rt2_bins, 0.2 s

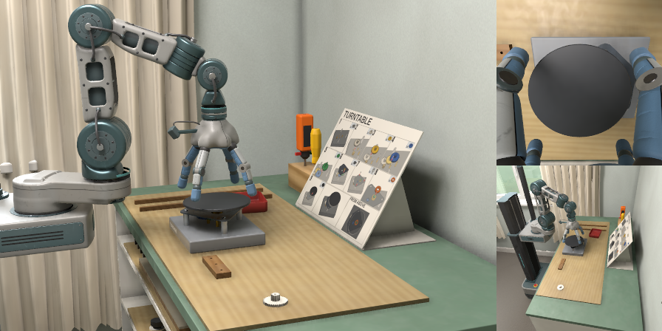R 445 -160 141, 0 0 -100, 71 70 0, 160, tips 0 -93 158, 93 0 158, 0 93 158, -93 0 158. Base. Camera -41 -1891 578, 30 93 -21, 95 -32 -2

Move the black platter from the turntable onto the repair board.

0 128 128 114 128 128 128 0 128 128 128 128 128 128 128 128 128 128 128 128 128 128 128
